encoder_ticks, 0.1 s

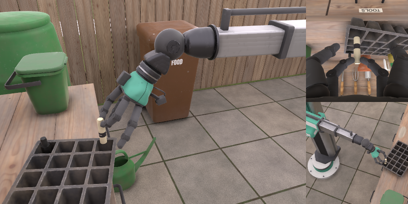R joints -83 152 149 8 -50 -101, 144 934 120, -2 65 -76, -100 -2 0, 103, tips 18 -44 147, 18 75 145, -18 13 145, -18 -13 145. Torso joints 837. Camera -356 969 471, 82 -25 -51, -29 -96 0
1107,152,149,2134,1478,895,103,18,-44,147,18,75,145,-18,13,145,-18,-13,145,837

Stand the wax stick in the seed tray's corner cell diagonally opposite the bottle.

1107,151,149,2136,1479,895,103,18,-45,146,18,75,145,-18,-1,140,-18,1,140,832
